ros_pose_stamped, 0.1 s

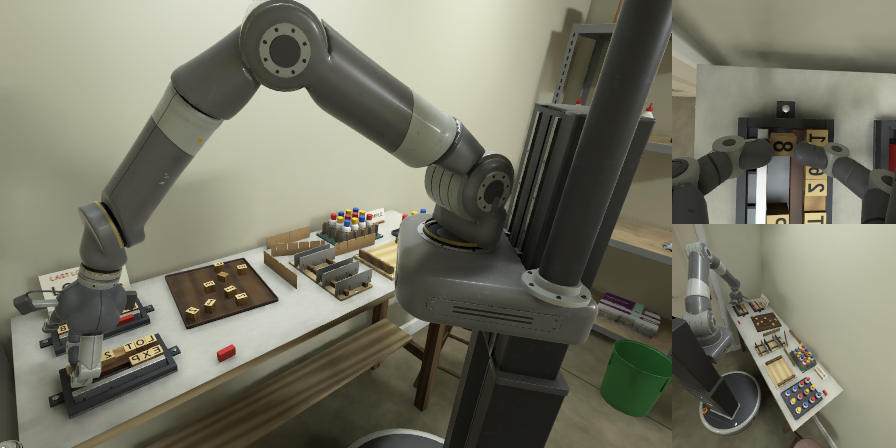R 699 256 57, 27 23 -94, 76 -65 6, 18, tips 0 -22 157, 30 119 162, 0 19 160, -30 119 162. Base. Camera 186 667 571, 15 -91 -39, -98 -18 6
pose: {position: {x: 0.6987, y: 0.2563, z: 0.0565}, orientation: {x: -0.892, y: -0.415, z: -0.171, w: 0.047}}
gripper: {position: 0.0180}
thumb: {thumb_x: 0.0000, thumb_y: -0.0224, thumb_z: 0.1575}
index: {index_x: 0.0303, index_y: 0.1193, index_z: 0.1619}
middle: {middle_x: 0.0000, middle_y: 0.0188, middle_z: 0.1600}
ring: {ring_x: -0.0303, ring_y: 0.1192, ring_z: 0.1619}
base: {forward: 0.0000, left: 0.0000, turn_left: 0.000}

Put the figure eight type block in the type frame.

pose: {position: {x: 0.6971, y: 0.2574, z: 0.0485}, orientation: {x: -0.889, y: -0.412, z: -0.191, w: 0.057}}
gripper: {position: 0.0154}
thumb: {thumb_x: 0.0000, thumb_y: -0.0212, thumb_z: 0.1569}
index: {index_x: 0.0303, index_y: 0.1202, index_z: 0.1613}
middle: {middle_x: 0.0000, middle_y: 0.0176, middle_z: 0.1593}
ring: {ring_x: -0.0303, ring_y: 0.1202, ring_z: 0.1613}
base: {forward: 0.0002, left: 0.0000, turn_left: 0.000}
